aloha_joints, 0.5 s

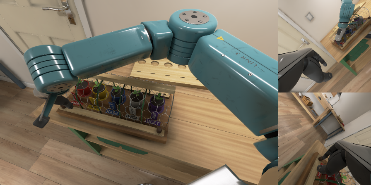R joints 110 1 -93 97 59 -68 51, 498 133 70, 15 -9 -98, 65 76 3, 14, tips 15 26 124, 15 66 125, 6 43 75. L joints 115 84 -64 107 111 -88 -11, 447 381 239, 0 0 -100, -77 64 0, 15, tips 15 -25 124, 15 -68 125, 6 -43 74. Torso joints 173. Base. Head -20 50. Camera 200 -27 400, 60 -22 -77, -34 -94 0
[2.015, 1.473, -1.119, 1.869, 1.937, -1.537, -0.187, 0.16, 0.015, -0.025, 0.124, 0.015, -0.068, 0.125, 0.006, -0.043, 0.074, 1.922, 0.020, -1.622, 1.694, 1.027, -1.183, 0.891, 0.14, 0.015, 0.026, 0.124, 0.015, 0.066, 0.125, 0.006, 0.043, 0.075, 0.173, 0.000, 0.000, 0.000, -0.350, 0.874]

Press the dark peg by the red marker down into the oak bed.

[2.016, 1.471, -1.118, 1.867, 1.937, -1.539, -0.187, 0.16, 0.016, -0.026, 0.124, 0.016, -0.068, 0.126, 0.006, -0.043, 0.074, 2.025, 0.027, -1.528, 1.651, 1.205, -1.241, 0.794, 0.17, 0.015, 0.026, 0.124, 0.015, 0.069, 0.126, 0.006, 0.043, 0.075, 0.172, 0.000, 0.000, 0.000, -0.348, 0.874]
